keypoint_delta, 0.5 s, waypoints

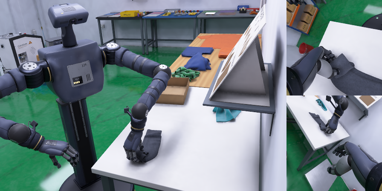R -362 668 832, 17 98 2, 98 -17 13, 52, tips 15 13 125, 21 80 125, 4 80 125, -13 81 122, -27 83 109. L -84 752 975, 30 93 22, 75 -37 55, 30, tips 15 -23 124, 21 -68 125, 4 -68 125, -13 -67 122, -27 -75 110. Base. Camera 1575, -3 42 91, 100 8 0

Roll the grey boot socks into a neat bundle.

R500500500504499500496501499t500500500i500500500m500500500r500500500l500500500 L500500500487506491512494509t500492500i500509500m500510500r500512500l500508500 B500500500
